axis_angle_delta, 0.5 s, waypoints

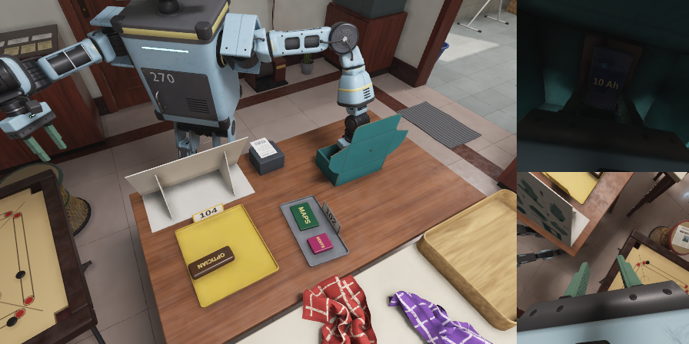R 540 -158 384, 12 26 -96, 99 0 13, 50. L 12 692 29, -1 1 -100, 60 -80 -1, 55. Base. Camera 976 546 916, -66 -17 -73, -24 97 -2

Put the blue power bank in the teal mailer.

right position: 0.0 0.0 0.0
left position: 0.0 0.0 0.0; rotation: 0.99 0.12 0.05 0.1; gripper: 7.2
base: 0.0 0.0 0.0
